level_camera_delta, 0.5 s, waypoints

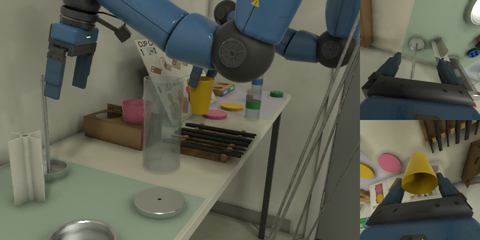R 78 213 1111, -26 94 20, -61 0 -80, 83. L -219 154 687, -23 97 5, -22 0 -98, 94. Base. Camera 362, 1 30 95, 100 -4 0

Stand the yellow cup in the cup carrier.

R352407420500469500498 L500500500 B500500500
